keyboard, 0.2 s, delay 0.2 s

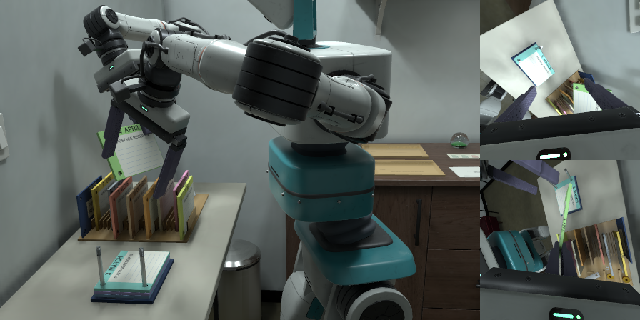R -220 251 1079, 35 89 -28, -77 44 45, 5. L -210 286 894, -37 88 30, -77 -47 43, 122. Base. Camera 505, -1 29 96, 100 3 0

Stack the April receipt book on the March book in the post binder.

R> d8 r6 s29 k2 e5 l5 x5 L> a1 r13 w13 i4 e6 j6
